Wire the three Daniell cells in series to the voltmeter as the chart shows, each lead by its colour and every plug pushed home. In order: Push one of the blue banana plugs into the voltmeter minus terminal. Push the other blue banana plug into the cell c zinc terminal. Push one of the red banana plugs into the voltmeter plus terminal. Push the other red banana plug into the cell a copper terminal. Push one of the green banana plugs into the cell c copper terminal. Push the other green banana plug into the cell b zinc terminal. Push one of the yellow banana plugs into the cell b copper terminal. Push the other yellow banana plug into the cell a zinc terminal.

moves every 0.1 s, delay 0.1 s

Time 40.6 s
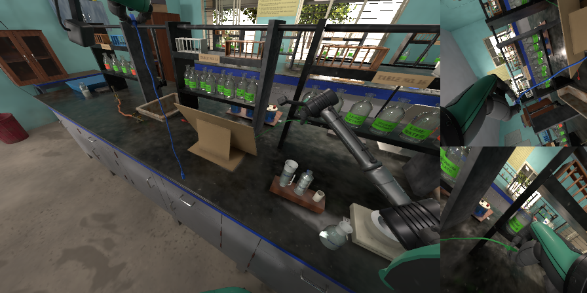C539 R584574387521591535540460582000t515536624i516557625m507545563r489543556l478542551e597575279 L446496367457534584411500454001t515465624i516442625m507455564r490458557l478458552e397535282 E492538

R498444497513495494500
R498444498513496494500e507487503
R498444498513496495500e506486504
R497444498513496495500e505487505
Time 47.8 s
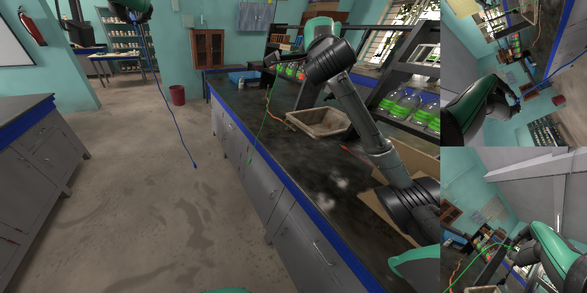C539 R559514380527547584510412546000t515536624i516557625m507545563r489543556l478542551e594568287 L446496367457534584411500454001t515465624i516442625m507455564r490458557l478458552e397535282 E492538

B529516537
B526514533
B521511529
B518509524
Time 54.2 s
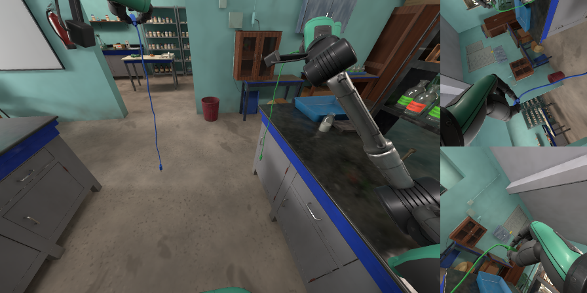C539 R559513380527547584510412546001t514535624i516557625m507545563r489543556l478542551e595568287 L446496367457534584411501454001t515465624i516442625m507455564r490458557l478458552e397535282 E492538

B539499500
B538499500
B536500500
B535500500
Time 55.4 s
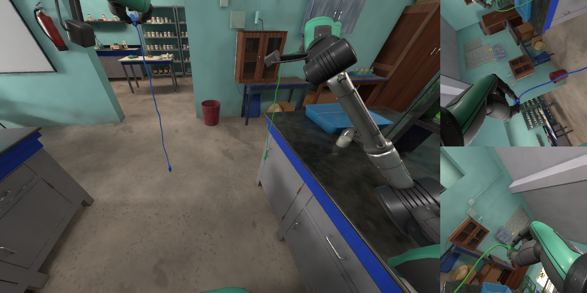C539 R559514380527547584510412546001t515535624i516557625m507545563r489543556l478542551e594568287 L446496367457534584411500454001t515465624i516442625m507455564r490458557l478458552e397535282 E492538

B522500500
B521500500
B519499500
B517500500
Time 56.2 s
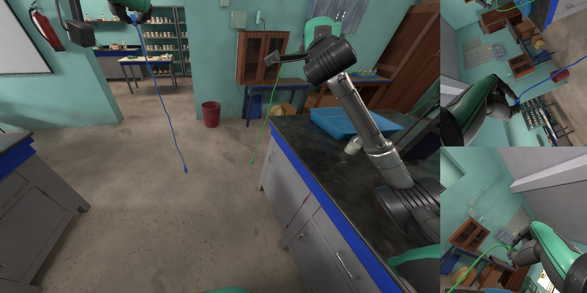C539 R559513380527547584510412546001t515535624i516557625m507545563r489543556l478542551e594568287 L446496367457534584411501454001t515465624i516442625m507455564r490458557l478458552e397535282 E492538

B508500500
B506500500
B504500500
B503500500
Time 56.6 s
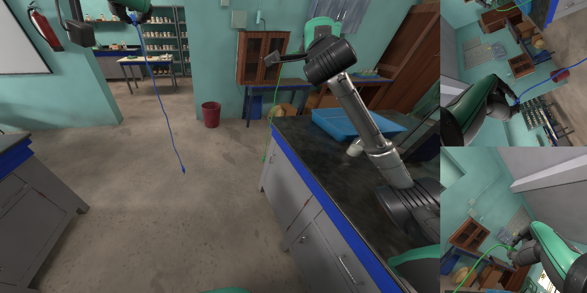C539 R559514380527547584510412546001t515535624i516557625m507545563r489543556l478542551e594568287 L446496367457534584411500454001t515465624i516442625m507455564r490458557l478458552e397535282 E492538

hold
B503500500
B506500500
B511500500
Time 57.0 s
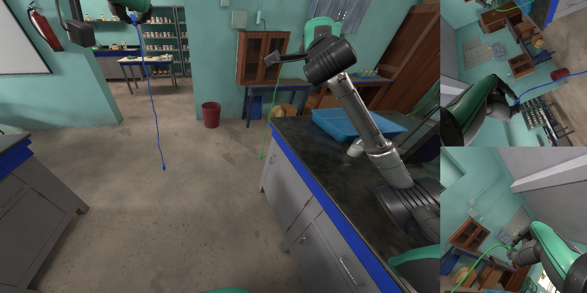C539 R559513380527547584510412546001t515535624i516557625m507545563r489543556l478542551e594568287 L446496367457534584411501454001t515465624i516442625m507455564r490458557l478458552e397535282 E492538

B515500500
B519500500
B522500500
B526500500
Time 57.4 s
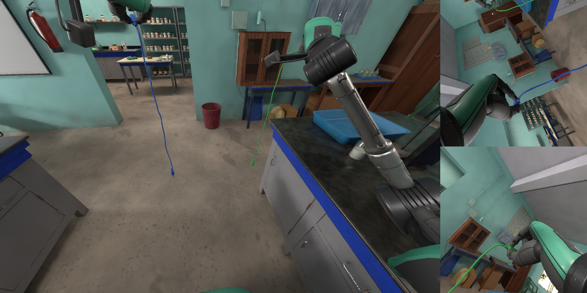C539 R559513380527547584510412546001t515535624i516557625m507545563r489543556l478542551e594568287 L446496367457534584411501454001t515465624i516442625m507455564r490458557l478458552e397535282 E492538

B530500500
B533499500
B535499500
B538499500
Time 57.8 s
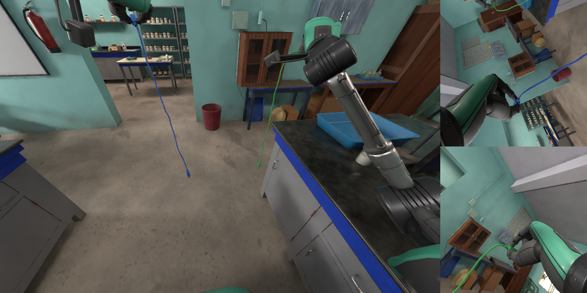C539 R559513380527547584510412546001t515535624i516557625m507545563r489543556l478542551e594568288 L446496367457534584411501454001t515465624i516442625m507455564r490458557l478458552e397535283 E492538

B540500500
B542500500
B543500500
B545499500
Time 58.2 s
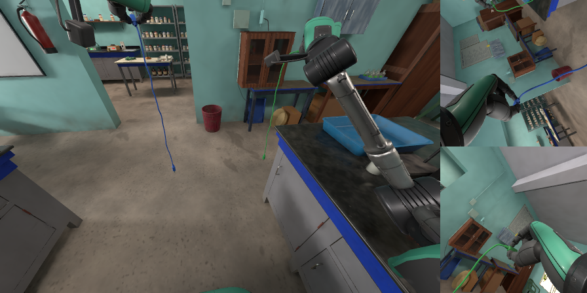C539 R559513380527547584510412546001t515535624i516557625m507545563r489543556l478542551e594568287 L446496367457534584411500454001t515465624i516442625m507455564r490458557l478458552e397535282 E492538

B545499500
B545500500
B544500500
B544500500
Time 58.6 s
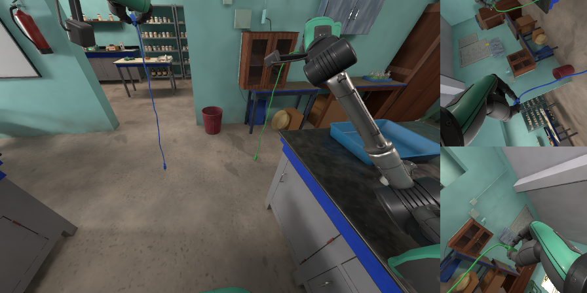C539 R559514380527547584510412546001t515535624i516557625m507545563r489543556l478542551e594568287 L446496367457534584411500454001t515465624i516442625m507455564r490458557l478458552e397535282 E492538

B543499500
B542500500
B539499500
B537500499
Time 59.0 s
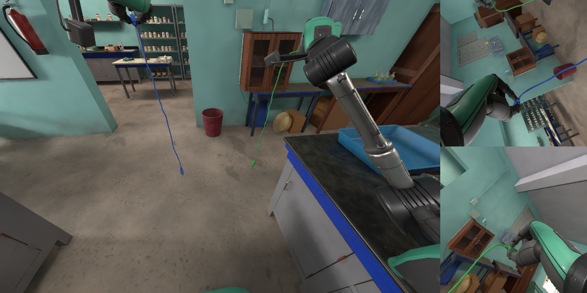C539 R559513380527547584510412546001t515535624i516557625m507545563r489543556l478542551e595568287 L446496367457534584411501454001t515465624i516442625m507455564r490458557l478458552e397535282 E492538

B535499500
B532500500
B528499500
B525500500
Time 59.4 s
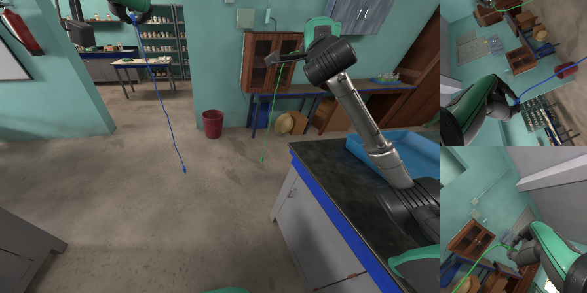C539 R559514380527547584510412546001t515535624i516557625m507545563r489543556l478542551e594568287 L446496367457534584411500454001t515465624i516442625m507455564r490458557l478458552e397535282 E492538

B521500500
B517500500
B513500500
B510500500
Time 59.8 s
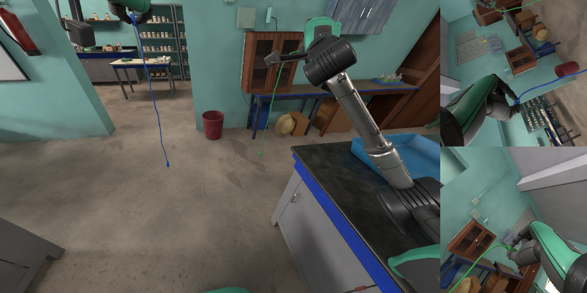C539 R559514380527547584510412546001t515535624i516557625m507545563r489543556l478542551e594568287 L446496367457534584411500454001t515465624i516442625m507455564r490458557l478458552e397535281 E492538

hold
hold
B501500500
B502500500
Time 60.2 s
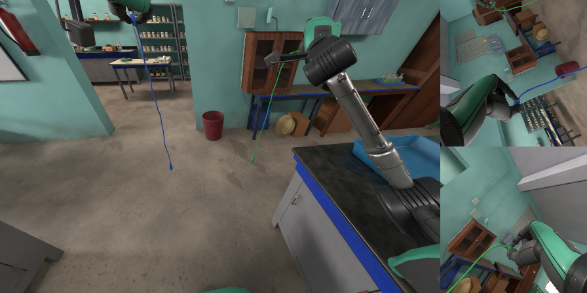C539 R559514380527547584510412546001t515535624i516557625m507545563r489543556l478542551e594568287 L446496367457534584411500454001t515465624i516442625m507455564r490458557l478458552e397535281 E492538

B503500500
B504500500
B506500500
B506500500
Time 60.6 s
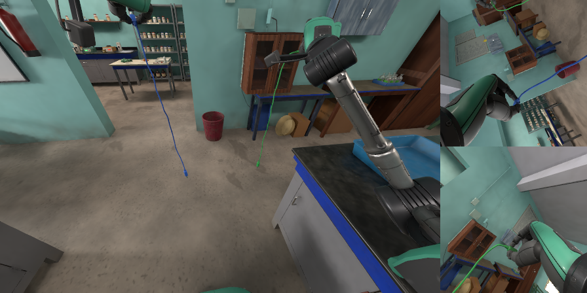C539 R559513380527547584510412546001t515535624i516557625m507545563r489543556l478542551e594568287 L446496367457534584411501454001t515465624i516442625m507455564r490458557l478458552e397535282 E492538

B507500500
B508500500
B509500500
B510500500
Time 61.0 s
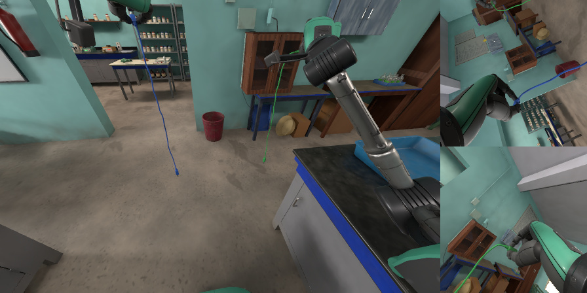C539 R559513380527547584510412546001t515535624i516557625m507545563r489543556l478542551e594568287 L446496367457534584411501454001t515465624i516442625m507455564r490458557l478458552e397535282 E492538

B510500500
B511500500
B511500500
B512499500
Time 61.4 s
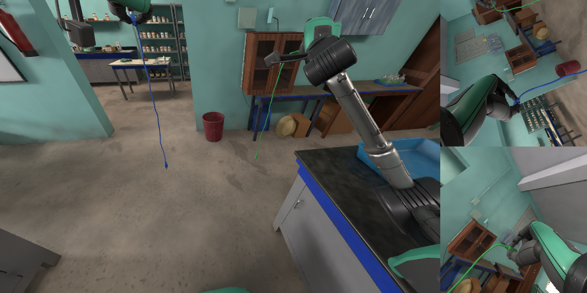C539 R559514380527547584510412546001t515535624i516557625m507545563r489543556l478542551e594568287 L446496367457534584411500454001t515465624i516442625m507455564r490458557l478458552e397535282 E492538

B511499500
B511500500
B511500500
B512500500
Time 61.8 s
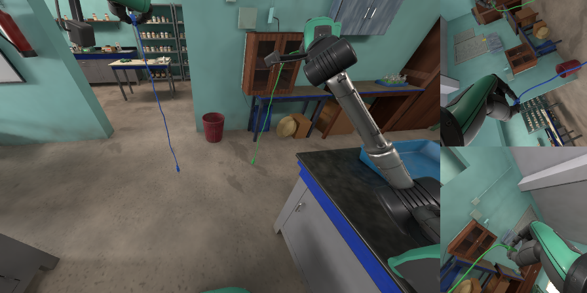C539 R559514380527547584510412546001t515535624i516557625m507545563r489543556l478542551e594568287 L446496367457534584411500454001t515465624i516442625m507455564r490458557l478458552e397535282 E492538

B511500500
B511500500
B510500500
Rt504517494i503486495 B510500500
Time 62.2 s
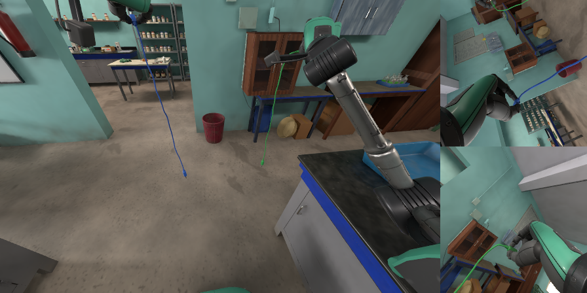C539 R559513380527547584510412546001t515535624i516557625m507545563r489543556l478542551e595568287 L446496367457534584411501454001t515465624i516442625m507455564r490458557l478458552e397535282 E492538

B508500500
B508500500
B507500500
B507500500
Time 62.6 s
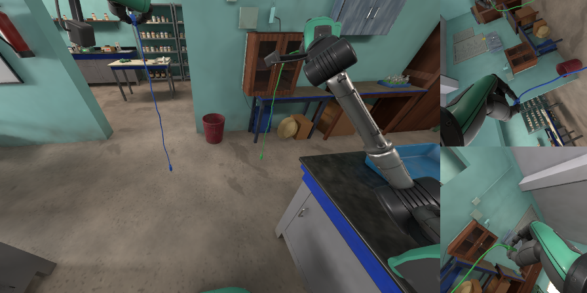C539 R559513380527547584510412546000t515536624i518557626m507545563r489543556l478542551e594568287 L446496367457534584411500454001t515465624i516442625m507455564r490458557l478458552e397535282 E492538

B505500500
B504500500
B503500500
B503500500
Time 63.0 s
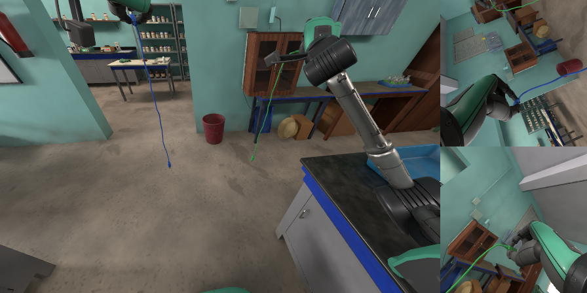C539 R559514380527547584510412546000t515536624i518558626m507545563r489543556l478542551e594568287 L446496367457534584411500454001t515465624i516442625m507455564r490458557l478458552e397535282 E492538

hold
hold
hold
hold
